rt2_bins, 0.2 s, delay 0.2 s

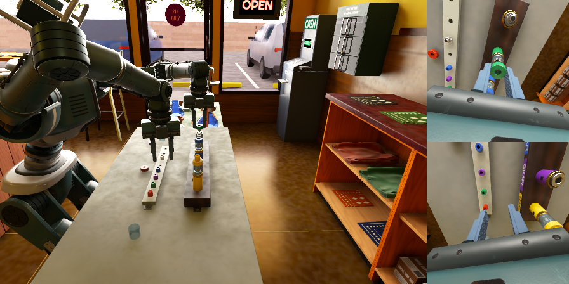R 395 -134 134, 0 0 -100, 98 22 0, 40. L 504 89 160, 0 0 -100, 100 7 0, 28. Base. Camera 530 -881 506, 3 92 -40, 100 -2 2

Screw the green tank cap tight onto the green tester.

0 128 128 128 128 128 128 163 128 127 122 129 129 128 214 128 128 128
